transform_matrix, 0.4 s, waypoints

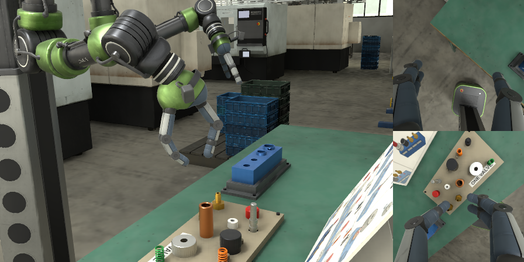R 371 -408 165, 17 -11 -98, -95 -27 -14, 32, tips 0 -25 146, 12 24 147, -12 24 147. L 507 236 219, 37 7 -93, 8 -100 -4, 126, tips 0 75 145, 12 -74 147, -12 -74 147. Base. Camera 376 -1107 397, 0 97 -26, 100 -1 -3
right matrix: 0.250 -0.953 0.172 0.371 -0.956 -0.271 -0.110 -0.408 0.151 -0.137 -0.979 0.165; gripper: 0.032; thumb: 0.000 -0.025 0.146; index: 0.012 0.024 0.147; middle: -0.012 0.024 0.147
left matrix: 0.925 0.083 0.370 0.507 0.061 -0.996 0.071 0.236 0.375 -0.043 -0.926 0.219; gripper: 0.126; thumb: 0.000 0.075 0.145; index: 0.012 -0.074 0.147; middle: -0.012 -0.074 0.147
base: 0.000 0.000 0.000

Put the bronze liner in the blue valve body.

right matrix: 0.280 -0.960 0.021 0.388 -0.960 -0.280 -0.015 -0.437 0.020 -0.015 -1.000 0.105; index: 0.012 0.025 0.146; middle: -0.012 0.025 0.146
left matrix: 0.925 0.083 0.370 0.507 0.061 -0.996 0.072 0.236 0.375 -0.044 -0.926 0.219
